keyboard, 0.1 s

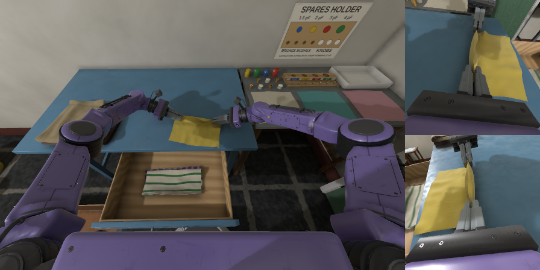R 70 567 482, -88 46 15, 14 -5 99, 4. L -119 567 509, 88 46 -10, -13 5 -99, 8. Base. Head 0 55. Camera 1400, 0 82 57, 100 0 0

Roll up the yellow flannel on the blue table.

R> d1 r8 s2 i3 L> r8 s3 i3 x3
